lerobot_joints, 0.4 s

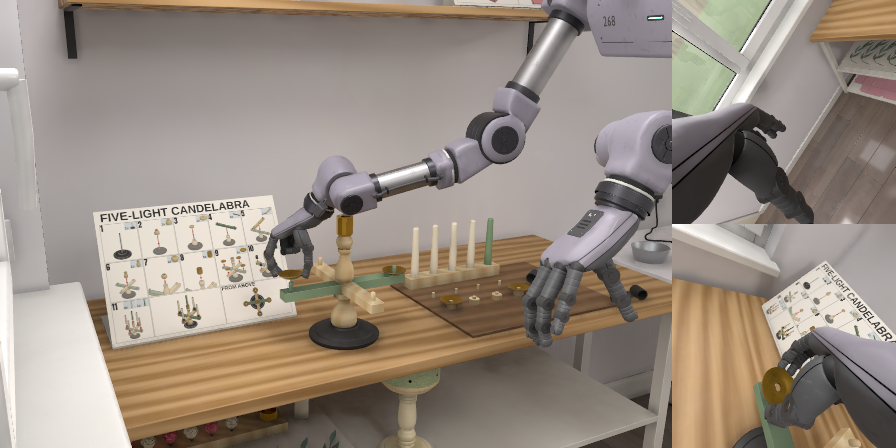R joints 24 -1 52 -23 -46 42, 602 -298 171, -2 4 -100, 87 -49 -3, 50, tips 15 13 124, 23 78 126, 5 78 125, -11 40 64, -27 38 57. L joints -22 10 132 0 -82 0, 317 326 304, -15 17 -97, -99 4 16, 96, tips 15 12 123, 26 -105 124, 5 -106 125, -16 -106 122, -40 -102 103. Torso joints 790. Base. Camera 735 995 618, -17 -95 -26, -98 17 0
{"right_j1.pos": 24.0, "right_j2.pos": -1.3, "right_j3.pos": 51.9, "right_j4.pos": -23.1, "right_j5.pos": -46.2, "right_j6.pos": 41.7, "right_grip.pos": 52, "right_thumb_x.pos": 14.7, "right_thumb_y.pos": 13.2, "right_thumb_z.pos": 124.5, "right_index_x.pos": 23.3, "right_index_y.pos": 77.8, "right_index_z.pos": 125.7, "right_middle_x.pos": 5.0, "right_middle_y.pos": 77.6, "right_middle_z.pos": 125.4, "right_ring_x.pos": -11.3, "right_ring_y.pos": 39.9, "right_ring_z.pos": 63.9, "right_little_x.pos": -27.1, "right_little_y.pos": 37.8, "right_little_z.pos": 57.3, "left_j1.pos": -22.1, "left_j2.pos": 10.0, "left_j3.pos": 132.2, "left_j4.pos": 0.1, "left_j5.pos": -81.9, "left_j6.pos": 0.1, "left_grip.pos": 100, "left_thumb_x.pos": 15.0, "left_thumb_y.pos": 12.0, "left_thumb_z.pos": 123.1, "left_index_x.pos": 25.9, "left_index_y.pos": -105.4, "left_index_z.pos": 124.4, "left_middle_x.pos": 5.0, "left_middle_y.pos": -106.2, "left_middle_z.pos": 125.3, "left_ring_x.pos": -16.1, "left_ring_y.pos": -106.3, "left_ring_z.pos": 121.7, "left_little_x.pos": -39.7, "left_little_y.pos": -102.0, "left_little_z.pos": 103.2, "t1.pos": 790.3, "forward.pos": 0.0, "left.pos": 0.0, "turn_left.pos": 0.0}

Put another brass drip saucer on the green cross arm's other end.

{"right_j1.pos": 24.5, "right_j2.pos": -1.3, "right_j3.pos": 51.0, "right_j4.pos": -23.4, "right_j5.pos": -46.4, "right_j6.pos": 41.6, "right_grip.pos": 48, "right_thumb_x.pos": 14.9, "right_thumb_y.pos": 15.0, "right_thumb_z.pos": 124.4, "right_index_x.pos": 23.3, "right_index_y.pos": 76.8, "right_index_z.pos": 125.6, "right_middle_x.pos": 5.0, "right_middle_y.pos": 77.4, "right_middle_z.pos": 125.2, "right_ring_x.pos": -11.3, "right_ring_y.pos": 39.9, "right_ring_z.pos": 63.8, "right_little_x.pos": -27.1, "right_little_y.pos": 37.8, "right_little_z.pos": 57.8, "left_j1.pos": -22.1, "left_j2.pos": 10.1, "left_j3.pos": 132.2, "left_j4.pos": 0.2, "left_j5.pos": -82.0, "left_j6.pos": 0.1, "left_grip.pos": 100, "left_thumb_x.pos": 15.0, "left_thumb_y.pos": 12.0, "left_thumb_z.pos": 123.1, "left_index_x.pos": 25.9, "left_index_y.pos": -105.4, "left_index_z.pos": 124.4, "left_middle_x.pos": 5.0, "left_middle_y.pos": -106.2, "left_middle_z.pos": 125.3, "left_ring_x.pos": -16.1, "left_ring_y.pos": -106.3, "left_ring_z.pos": 121.7, "left_little_x.pos": -39.7, "left_little_y.pos": -102.0, "left_little_z.pos": 103.2, "t1.pos": 790.3, "forward.pos": 0.2, "left.pos": 0.1, "turn_left.pos": 0.0}
